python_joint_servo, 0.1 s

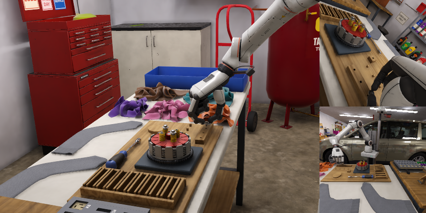R joints 24 32 95 31 62 -122, 657 -110 44, 1 1 -100, 62 78 2, 3, tips 24 50 155, 25 83 156, 9 64 89, -15 60 80, -31 60 72. Torso joints 453. Base. Camera 11 933 506, 61 -74 -30, -78 -63 -4
arm.servo_j([0.412, 0.567, 1.652, 0.549, 1.079, -2.136])
arm.gripper.move(0.003)
arm.move_thumb(0.024, 0.050, 0.155)
arm.move_index(0.025, 0.083, 0.156)
arm.move_middle(0.009, 0.064, 0.089)
arm.move_ring(-0.015, 0.060, 0.080)
arm.move_little(-0.031, 0.060, 0.072)
torso.move(0.453)
base.move(0.000, 0.000, 0.000)

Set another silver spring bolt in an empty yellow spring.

arm.servo_j([0.390, 0.505, 1.678, 0.536, 1.057, -2.045])
arm.gripper.move(0.000)
arm.move_thumb(0.025, 0.056, 0.152)
arm.move_index(0.026, 0.076, 0.153)
arm.move_middle(0.009, 0.063, 0.089)
arm.move_ring(-0.015, 0.060, 0.079)
arm.move_little(-0.031, 0.059, 0.072)
